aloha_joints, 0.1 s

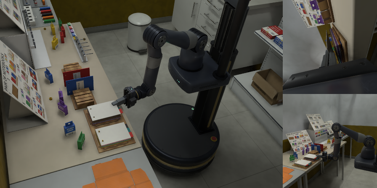R joints -19 71 102 4 -83 90, 600 171 45, 97 26 -2, -2 0 -100, 1. Torso joints 507. Base. Camera 961 1247 1182, -31 -66 -68, -93 37 7
[-0.336, 1.245, 1.786, 0.075, -1.443, 1.568, 0.01, 0.507, 0.000, 0.000, 0.000]

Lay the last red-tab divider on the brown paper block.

[-0.334, 1.194, 1.809, 0.073, -1.342, 1.583, 0.00, 0.507, 0.000, 0.000, 0.000]
